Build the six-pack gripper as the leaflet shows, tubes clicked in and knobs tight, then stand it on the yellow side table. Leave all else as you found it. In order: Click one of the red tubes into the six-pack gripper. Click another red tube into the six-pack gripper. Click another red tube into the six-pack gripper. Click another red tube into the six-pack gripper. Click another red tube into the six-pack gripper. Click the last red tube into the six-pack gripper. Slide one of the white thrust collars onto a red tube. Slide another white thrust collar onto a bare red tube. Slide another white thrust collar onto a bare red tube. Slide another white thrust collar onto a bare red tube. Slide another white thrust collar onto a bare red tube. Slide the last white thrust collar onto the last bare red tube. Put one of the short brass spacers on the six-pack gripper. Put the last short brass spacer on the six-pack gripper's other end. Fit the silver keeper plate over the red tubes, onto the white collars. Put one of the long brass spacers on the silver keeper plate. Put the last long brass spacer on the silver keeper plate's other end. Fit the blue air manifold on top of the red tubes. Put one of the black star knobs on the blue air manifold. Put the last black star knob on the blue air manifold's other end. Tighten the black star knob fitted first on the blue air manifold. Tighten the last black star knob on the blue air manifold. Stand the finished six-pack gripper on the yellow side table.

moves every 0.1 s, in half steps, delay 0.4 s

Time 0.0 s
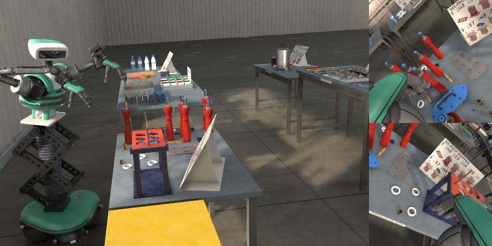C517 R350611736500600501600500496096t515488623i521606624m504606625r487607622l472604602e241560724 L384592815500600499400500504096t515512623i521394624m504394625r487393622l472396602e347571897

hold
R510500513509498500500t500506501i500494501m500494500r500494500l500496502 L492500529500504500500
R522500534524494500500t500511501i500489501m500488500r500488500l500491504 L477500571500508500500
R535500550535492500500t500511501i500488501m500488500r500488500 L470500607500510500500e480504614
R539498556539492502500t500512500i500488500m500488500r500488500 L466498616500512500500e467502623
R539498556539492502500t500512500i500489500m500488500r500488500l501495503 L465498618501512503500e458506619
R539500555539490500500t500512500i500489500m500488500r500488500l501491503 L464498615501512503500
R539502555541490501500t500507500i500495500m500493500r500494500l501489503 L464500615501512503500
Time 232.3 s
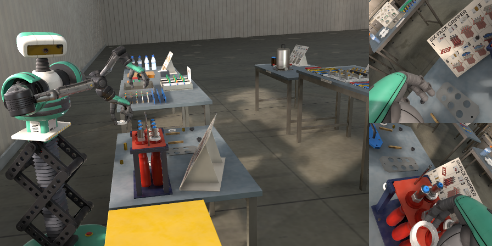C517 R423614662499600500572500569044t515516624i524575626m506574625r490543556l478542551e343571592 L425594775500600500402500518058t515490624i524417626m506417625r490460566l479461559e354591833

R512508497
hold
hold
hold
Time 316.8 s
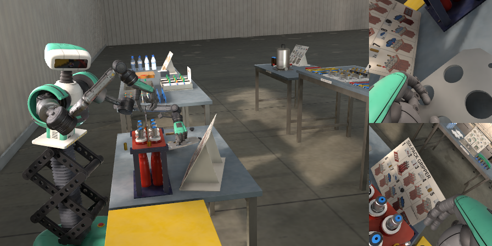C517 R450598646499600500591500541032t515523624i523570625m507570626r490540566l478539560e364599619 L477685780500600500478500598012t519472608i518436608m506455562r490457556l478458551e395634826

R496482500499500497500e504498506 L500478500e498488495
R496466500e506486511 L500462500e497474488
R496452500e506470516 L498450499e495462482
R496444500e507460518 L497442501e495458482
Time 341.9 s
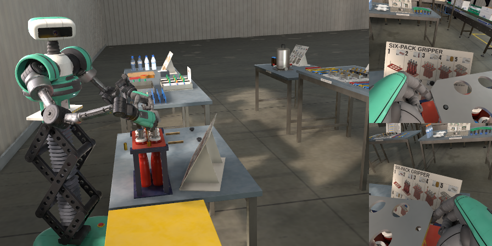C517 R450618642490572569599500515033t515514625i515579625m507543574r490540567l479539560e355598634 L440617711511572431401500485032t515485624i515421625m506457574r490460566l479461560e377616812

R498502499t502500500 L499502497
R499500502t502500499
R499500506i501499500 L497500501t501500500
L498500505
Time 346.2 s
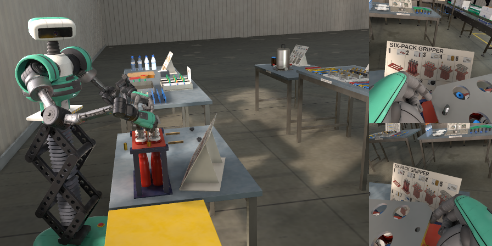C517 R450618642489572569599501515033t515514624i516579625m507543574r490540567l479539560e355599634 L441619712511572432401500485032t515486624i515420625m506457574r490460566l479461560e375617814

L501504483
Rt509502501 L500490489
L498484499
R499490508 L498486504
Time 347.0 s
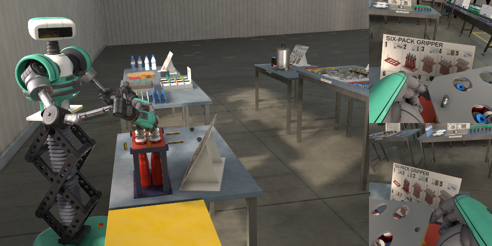C517 R450618641489572569599501515033t515514625i515579625m507543574r490540567l479539560e355599634 L441626709511572432401500485032t515486624i514420625m506457574r490460566l479461560e374618811

Rt506503499i501500501 L499494502t501500500
L499490502
Rt504502499 L497488501
L497486501
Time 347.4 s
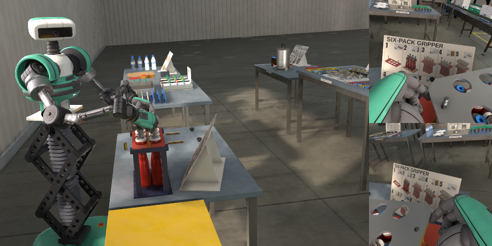C517 R450618641489572569599501515033t517514625i516579625m507543574r490540567l479539560e355599634 L441625709511572432401500484032t514486624i515421625m506457574r490460566l479461560e374618811

L498484499
Rt504503500i500500499 L500484500t503500500
Rt503503500 L498484499
Rt502502501 L498490499
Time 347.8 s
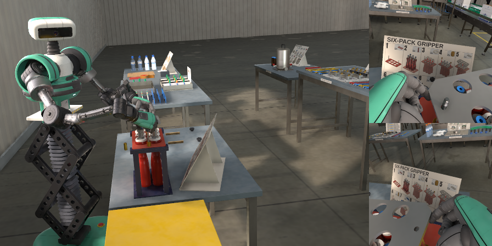C517 R450619641489572569599501515033t517514624i516579626m507543574r490540567l479539560e355599634 L441624709511572432401500484032t514486624i514421625m506457574r490460566l479461560e375618811

R499500502t501501501i499500500 L499492497t503499501
L499494497i502500501
Rt501500500
Li502500500
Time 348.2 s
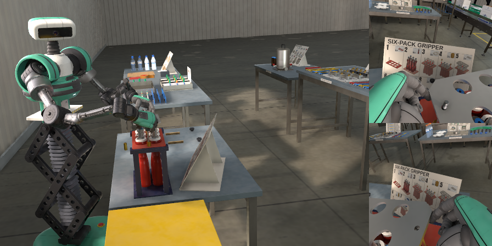C517 R450618642490572569599500515031t518516624i516579625m507543574r490540567l479539560e355599634 L441622710511572432401500484032t514486624i515421625m506457574r490460566l479461560e375618810

Lt503499500
Rt502500500
hold
R499498502 L498498499
Rt501500500i501501500 Li500501500
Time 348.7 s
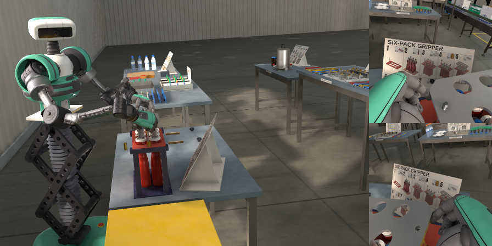C517 R450618642490572569599500515031t516515624i515579625m507543574r490540567l479539560e355599634 L441621710511572432401500484032t515486625i516421625m506457574r490460566l479461560e375618810

L499498502
R500498500 Lt502499499
Rt501499500 L499498502
R499500502 L499498502
R499502502
R499504502 Li500499500
R500504500
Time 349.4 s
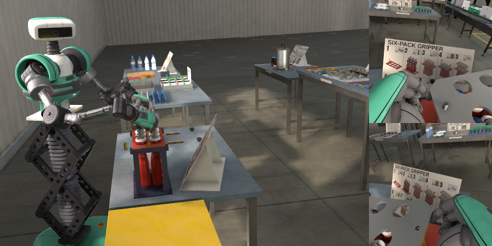C517 R450618641490572569599500515032t516515624i515580625m507543574r490540567l479539560e355599634 L441621710511572431401500485032t516485624i515421625m506457574r490460566l479461560e375618811

R500506500
R499504502
R497502501
R497500501t500499500 Lt501500501
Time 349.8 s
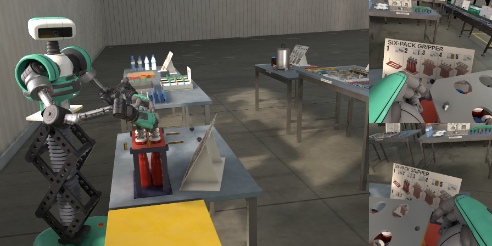C517 R450619642490572569599500515032t515515624i515580625m507543574r490540567l479539560e355599634 L441621710511572431401500485032t516485624i515421625m506457574r490460566l479461560e375618811

Ri500500501
Lt501500501
Ri500499500 Lt501500500
Li499500500
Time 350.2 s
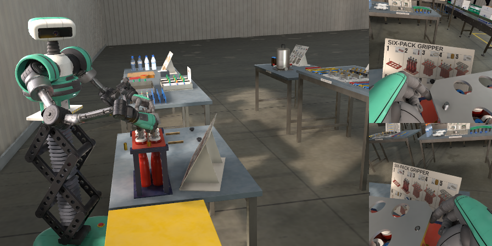C517 R450620642490572569599500514032t515514624i515580625m507543574r490540567l479539560e355599634 L441621710511572432401500485032t516485624i515421625m506457574r490460566l479461560e375618811

hold
R499500502
R500502500i501500500
R502502501
R502500501t501500501 L499498497i501501500
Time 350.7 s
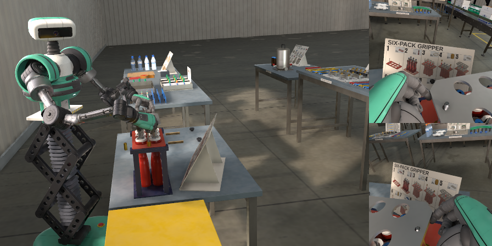C517 R450620642490572569599500514033t515514624i515579625m507543574r490540567l479539560e355599634 L441621710511572432401500485032t515486625i514421625m506457574r490460566l479461560e375618811

R500500500
R496500500t502501500 Le505494502
L499498502
Li501500501
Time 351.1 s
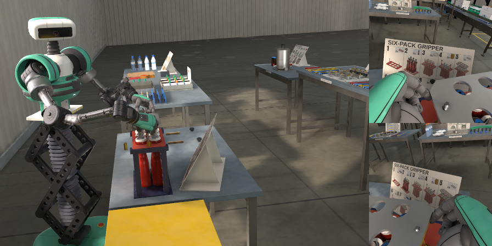C517 R450620642490572569599501515033t515514624i515579625m507543574r490540567l479539560e355599634 L441621710511572432401500485032t515486624i514421625m506457574r490460566l479461560e375618811

R498500504
R500500504t501501500 L499498502t502500500
R503500503
hold
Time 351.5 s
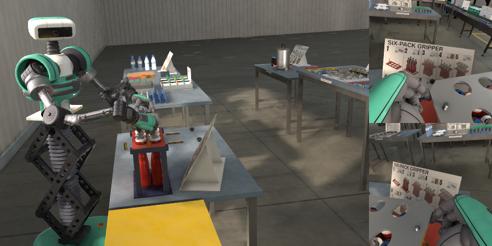C517 R450621641490572569599500515032t515514624i515579625m507543574r490540567l479539560e355599634 L441621710511572431401500485032t514486624i515421625m506457574r490460566l479461560e376617811

R499498502 Li501501499
R497498501
R496498500 L498498499
R496498498 L499498497t502499500
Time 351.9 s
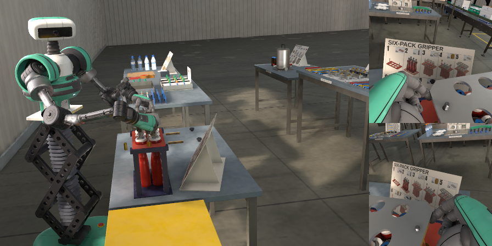C517 R450621642490572569599501515032t515514624i515579625m507543574r490540567l479539560e355599635 L441621710511572432401500484032t515486624i515421626m506457574r490460566l479461560e376617812

R498498499
R502498501
R504500502 Lt503499500i500499500
R503500503
R498500504i500501500 L499498502
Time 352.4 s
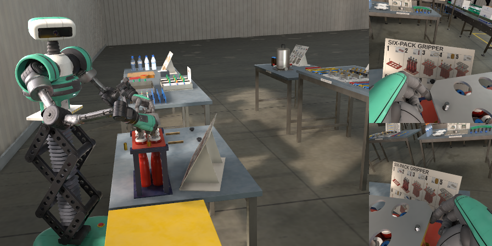C517 R449621642490572569599500514032t515515624i515579625m507543574r490540567l479539560e354599634 L441621710511572431401500484032t515486624i515421625m506457574r490460566l479461560e376617811

Ri500501500
R495498502 L499498502t502500500
Rt501500500
R499500502
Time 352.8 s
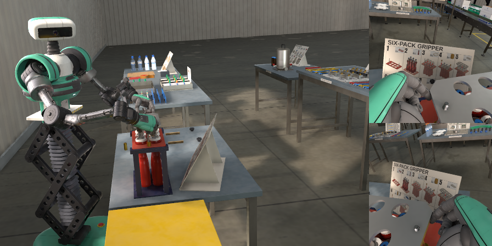C517 R450621642490572569599500515032t515515624i515579625m507543574r490540567l479539560e355599635 L441621710511572432401500485032t515486624i515420625m506457574r490460566l479461560e376617811

Li500500501
R504500502
Rt502499500i501500500
R500498500 L499498497i500501500
